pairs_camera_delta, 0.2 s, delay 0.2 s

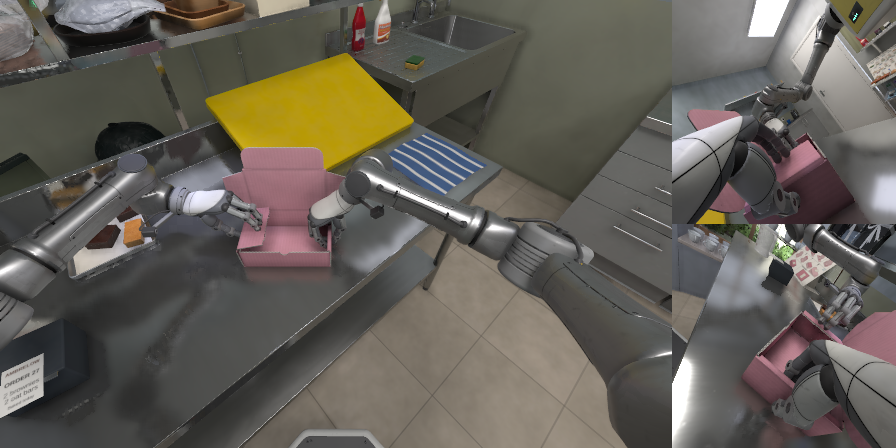R -21 43 761, 3 66 75, -99 11 -5, 4, tips 16 37 134, 26 58 135, 8 56 134, -11 47 60. L -218 13 719, 61 55 57, -79 40 46, 50, tips 13 -17 134, 25 -84 135, 7 -84 136, -11 -44 72. Base. Head 0 49. Camera 1476, 0 -66 -75

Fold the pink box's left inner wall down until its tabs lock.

R: position x=+1 y=+5 z=+4 rotation rx=-0.6 ry=-0.1 rz=-0.1 grip=-4 thumb thumb_x=+4 thumb_y=+29 thumb_z=-12 index index_x=-3 index_y=-13 index_z=-6 middle middle_x=-2 middle_y=-8 middle_z=-4 ring ring_x=+0 ring_y=-1 ring_z=+2 | L: position x=+4 y=+0 z=+0 rotation rx=+0.4 ry=-3.6 rz=+2.5 grip=-1 thumb thumb_x=+0 thumb_y=-1 thumb_z=+0 index index_x=+0 index_y=+0 index_z=+0 middle middle_x=+0 middle_y=+0 middle_z=+0 ring ring_x=+0 ring_y=+0 ring_z=+0 | base forward=+0 left=+0 turn_left=+0.0 | head pan=+0.2 tilt=+0.0
